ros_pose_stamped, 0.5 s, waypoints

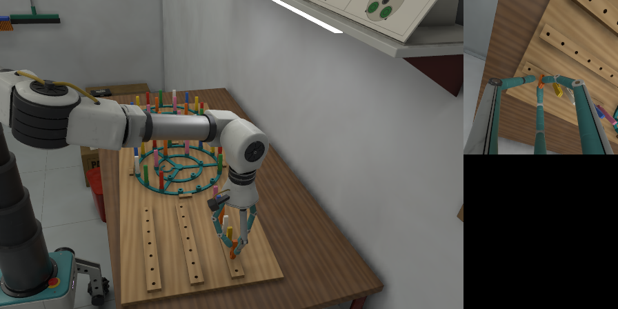R 649 -474 77, 0 0 -100, 0 100 0, 16, tips 0 -20 199, 10 4 198, -11 4 198. Base. Camera 436 -1111 769, 24 81 -54, 97 -24 7
pose: {position: {x: 0.6488, y: -0.4742, z: 0.0766}, orientation: {x: 0.001, y: -1.000, z: -0.001, w: 0.000}}
gripper: {position: 0.0155}
thumb: {thumb_x: 0.0000, thumb_y: -0.0202, thumb_z: 0.1992}
index: {index_x: 0.0099, index_y: 0.0035, index_z: 0.1983}
middle: {middle_x: -0.0110, middle_y: 0.0042, middle_z: 0.1984}
base: {forward: 0.0000, left: 0.0000, turn_left: 0.000}

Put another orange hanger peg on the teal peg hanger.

pose: {position: {x: 0.6479, y: -0.4720, z: 0.1162}, orientation: {x: 0.001, y: -1.000, z: -0.001, w: 0.000}}
gripper: {position: 0.0005}
thumb: {thumb_x: 0.0000, thumb_y: -0.0200, thumb_z: 0.1991}
index: {index_x: 0.0033, index_y: 0.0028, index_z: 0.1963}
middle: {middle_x: -0.0049, middle_y: 0.0027, middle_z: 0.1966}
base: {forward: -0.0002, left: 0.0001, turn_left: 0.000}
